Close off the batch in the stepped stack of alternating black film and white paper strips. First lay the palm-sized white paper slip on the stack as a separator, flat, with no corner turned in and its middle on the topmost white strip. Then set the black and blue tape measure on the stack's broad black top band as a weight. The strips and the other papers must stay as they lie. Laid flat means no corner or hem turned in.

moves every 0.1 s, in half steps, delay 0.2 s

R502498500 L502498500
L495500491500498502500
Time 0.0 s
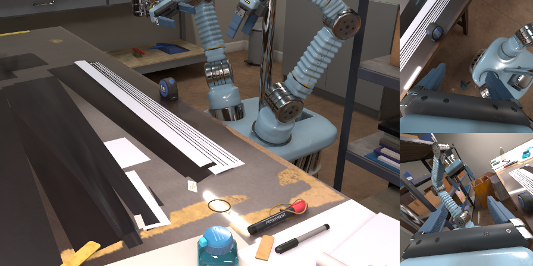C526 R484578643573507432434531432094e497574740 L528585604459590515554511584094e614577616

L484502476500492502500
L468506453501484506500
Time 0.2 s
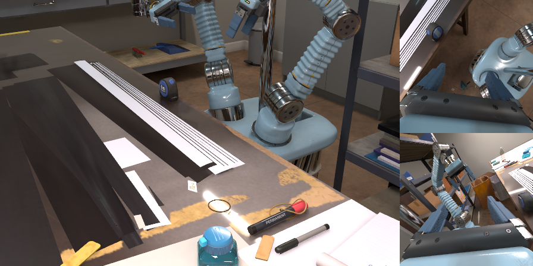C526 R485578643573507432434531432094e497574740 L527585604459590515553511584094e614577616

L453510429503478508496
L444512414503474510500
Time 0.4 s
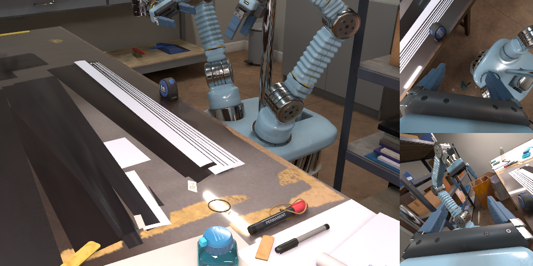C526 R485578643573507432434531432094e497574740 L524585599457589513549511586094e612576615

L437514405503472510500
L437514405501470512500
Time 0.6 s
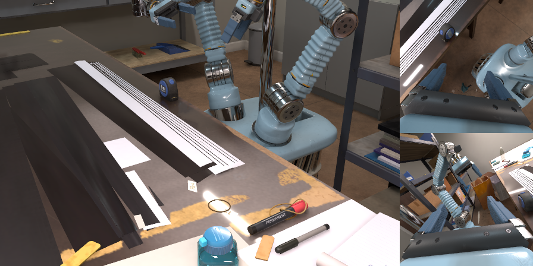C526 R485578643573507432434531432094e497574740 L519587591453588510541511590090e609575614

L437514403501470512496
L437514403501470512500
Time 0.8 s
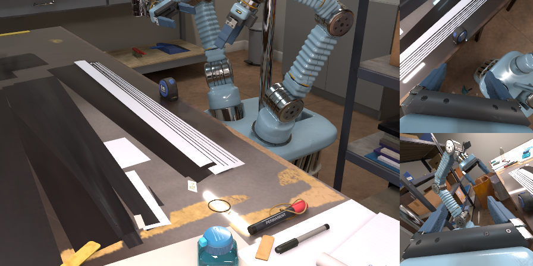C526 R484578643573507432434531432094e497574740 L514588583450586507534512593090e607574613

L437514401503470512500
L435516403503470514500
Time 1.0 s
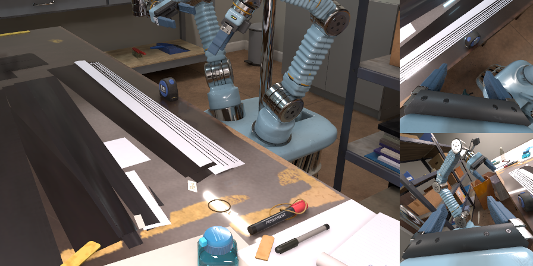C526 R484578643573507432434531432094e497574740 L507590574446584503524512596086e603573611

L437516405503470514497
R502496502 L435520405501468514500
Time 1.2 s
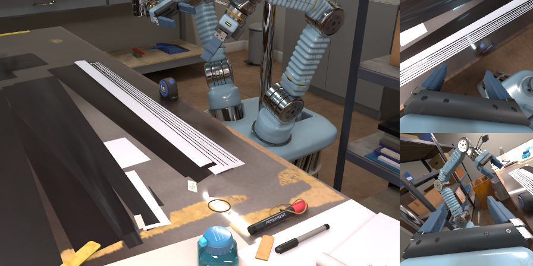C526 R484578643573507432434531432094e497574741 L501592564443582498513511598086e597572608

L435520405501466512500
L433524407503466512500
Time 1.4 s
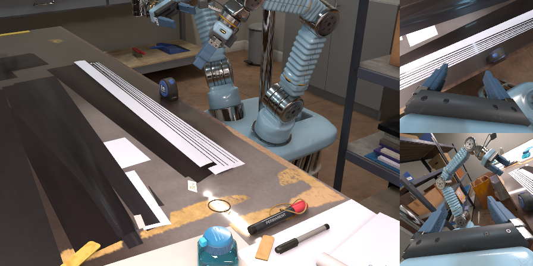C526 R484578643573507432434531432094e497574741 L493595552439579491500511599083e590571602

L433526409503466514496
L432530413501468514500
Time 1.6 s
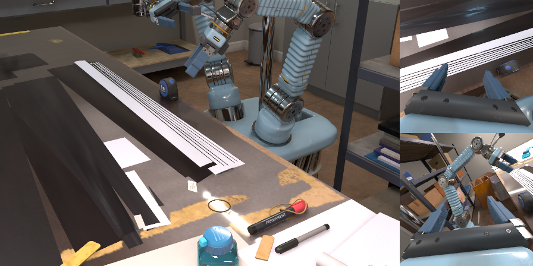C526 R484578643573507432434531432094e497574741 L486597542438577485488509599083e584571598

L432532415501470514500
L430536419501472512500
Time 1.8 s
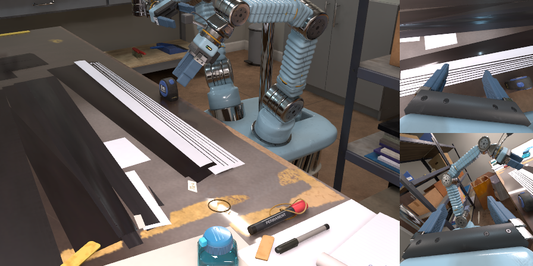C526 R484578643573507432434531432094e497574741 L479601533437574479476508597079e578572594

L430540419501472512497
L431542425503472512500
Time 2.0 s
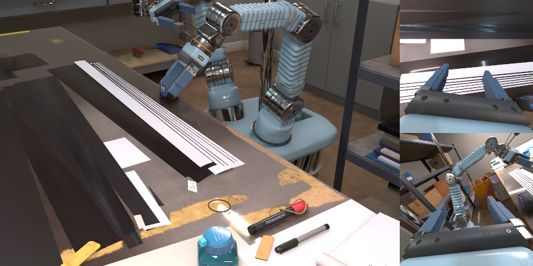C526 R484578643573507432434531432094e497574741 L472605524436572473467506594079e572574589

L434544431503472512500
L443536446501476510500
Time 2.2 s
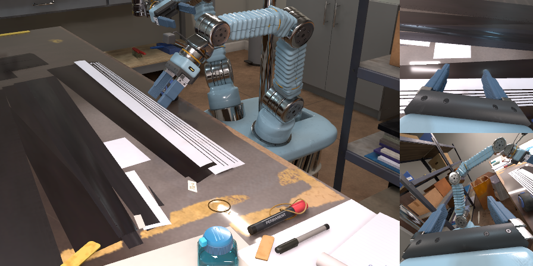C526 R484578643573507432434531432094e497574741 L465609516436570468458503591076e565577585

L460526462499482508500
L476512480
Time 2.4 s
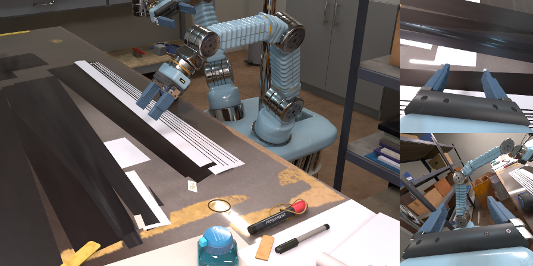C526 R484578643573507432434531432094e497574741 L460613511437569464451501587076e562578583

L491504493
L498496500
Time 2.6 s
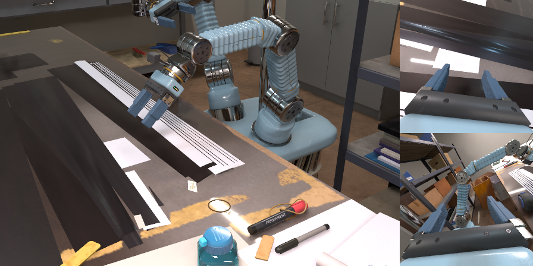C526 R484578643573507432434531432094e497574741 L456616507438567460446500584076e556580581

hold
hold
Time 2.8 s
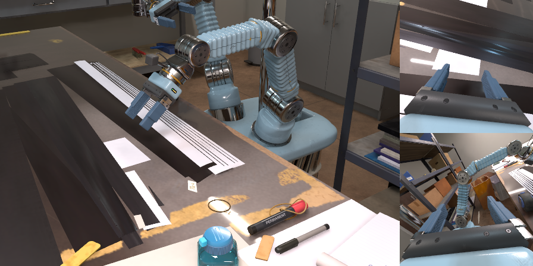C526 R484578643573507432434531432094e497574741 L456616507437567460446500584076e555581581

hold
hold
L502494502
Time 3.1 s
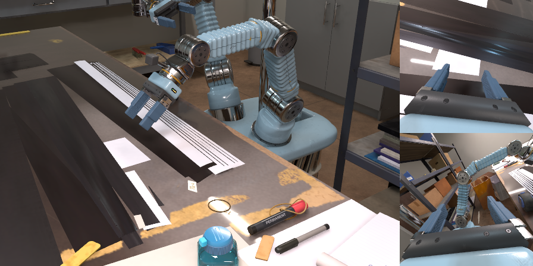C526 R484578643573507432434531432094e497574741 L456616507437567460446500584076e555581581

hold
L502494502
L502496502
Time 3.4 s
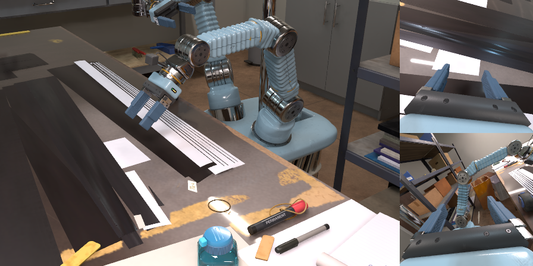C526 R484578643573507432434531432094e497574741 L456616507437567460446500584076e555580581

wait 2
L489506489e478508498
L474516475
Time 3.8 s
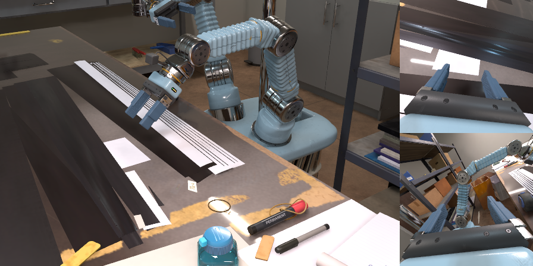C526 R484578643573507432434531432094e497574741 L456616507437567460446500584076e555580581

L458528460
L453532451
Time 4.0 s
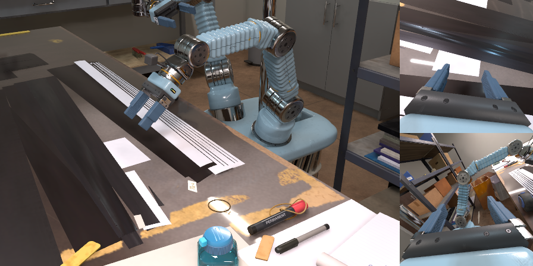C526 R484578643573507432434531432094e497574741 L453617505437567460447500585076e552582580

L456534458
L469530471500500502500
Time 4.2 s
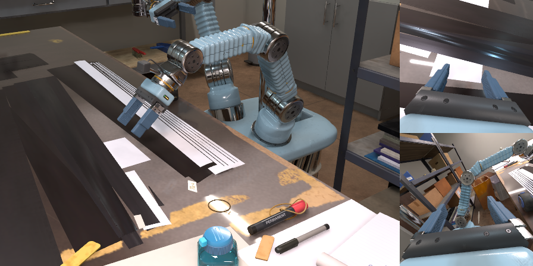C526 R484578643573507432434531432094e497574741 L449621500438567460447500585076e545587576

L483524486
L495522493
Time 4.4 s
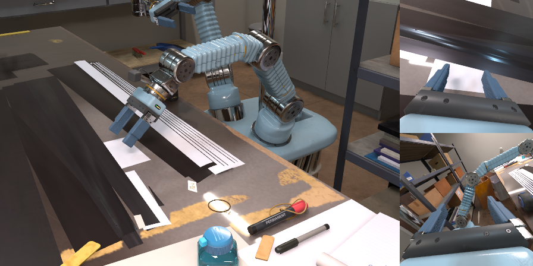C526 R484578643573507432434531432094e497574741 L445625497437567461447500585076e541591574

L500520498
L502516500
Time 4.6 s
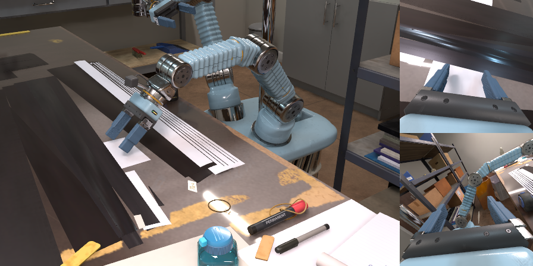C526 R484578643573507432434531432094e497574741 L444627496437567460447500585076e540592573

L504508500
L510508501502500498497
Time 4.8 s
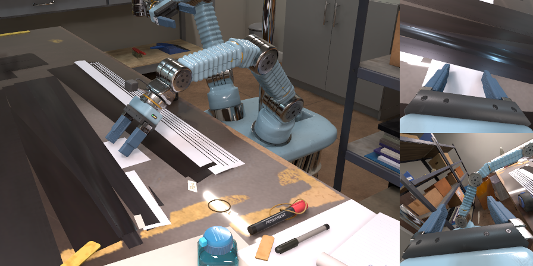C526 R485578643573507432434531432094e497574741 L444628496437566460447500585076e541592573

L520510498502498498500
L529508495
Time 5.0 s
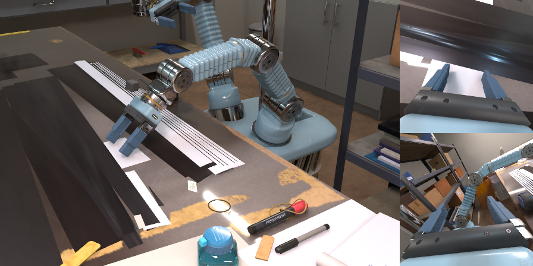C526 R484578643573507432434531432094e497574741 L444628496436566460447500585075e541591573

L531508495502496498500
L529510495
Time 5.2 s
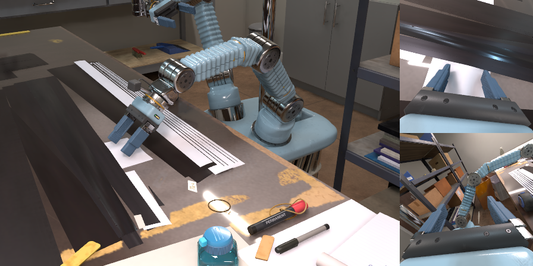C526 R484578644573507432434531432094e497574741 L447628495437566459446500584073e543590573

L518510498
hold
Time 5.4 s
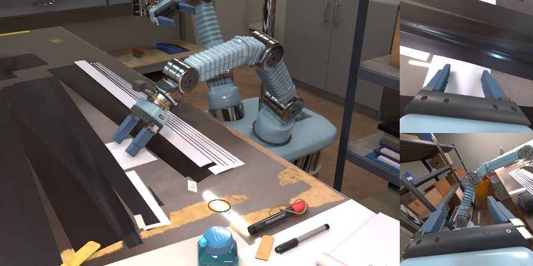C526 R484578643573507432434531432094e497574741 L449628495437566459445500584073e545589574

L504510498502498498503
hold
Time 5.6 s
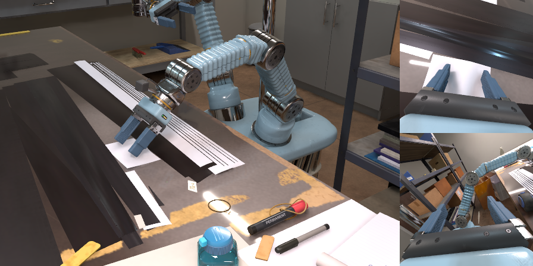C526 R484578643573507432434531432094e497574741 L450628495437566459445500584073e546589574

hold
L504510500502500496500
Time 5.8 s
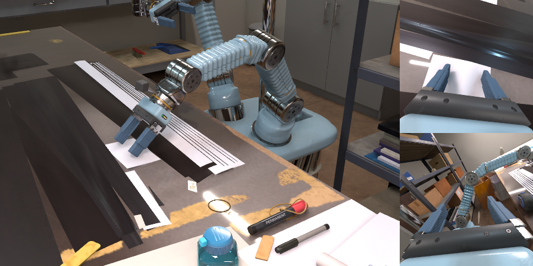C526 R484578643573507432434531432094e497574741 L450628495437565458445500583075e546589574

hold
L504510500502500498497
hold
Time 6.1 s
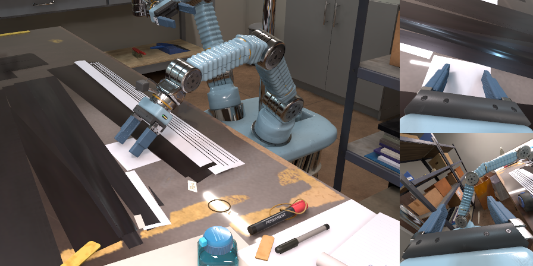C526 R484578643573507432434531432094e497574741 L450628495437566458445500583076e546589574

hold
L502510500502500496490
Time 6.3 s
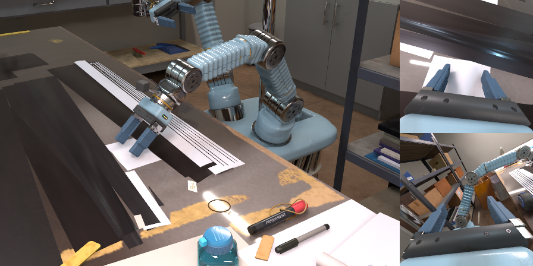C526 R484578643573507432434531432094e497574741 L450628495437565458445500583073e546589574

L502510500502500496490
L500510500502500498490
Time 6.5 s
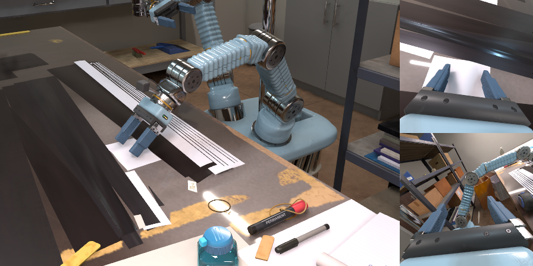C526 R484578643573507432434531432094e497574741 L450628495437566458445500583064e546589574

L502510500502500498490
L502510502502500498490
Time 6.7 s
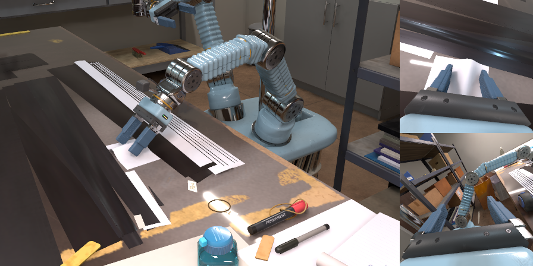C526 R484578643573507432434531432094e497574741 L450628495437566458445500583060e546589574

L500510502502500496490
L500510502502500498490
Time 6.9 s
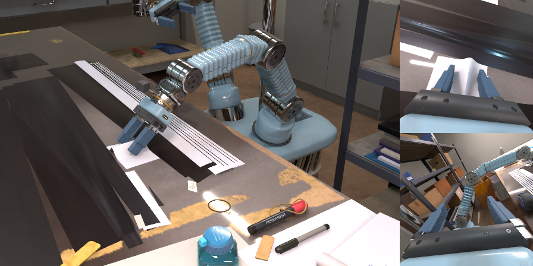C526 R484578643573507432434531432094e497574741 L451628495437566458445500583051e546589574

L500510502502500498490
L502510500502500498490
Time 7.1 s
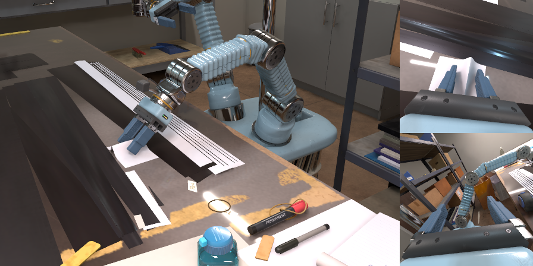C526 R484578643573507432434531432094e497574741 L450628495437566458445500583041e546589574

hold
L500510502502500498497
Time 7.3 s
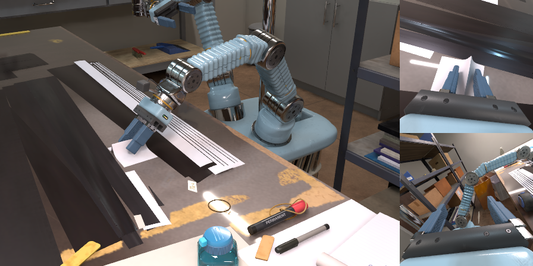C526 R484578643573507432434531432094e497574741 L450628495437566458445500583032e546589574

hold
L500508502
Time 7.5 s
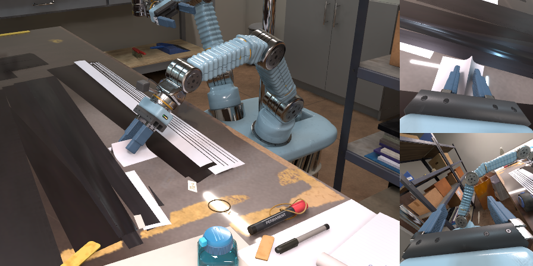C526 R484578643573507432434531432094e497574741 L451628495437566458445500583030e546589574

L500502502
L500496502
L500494502
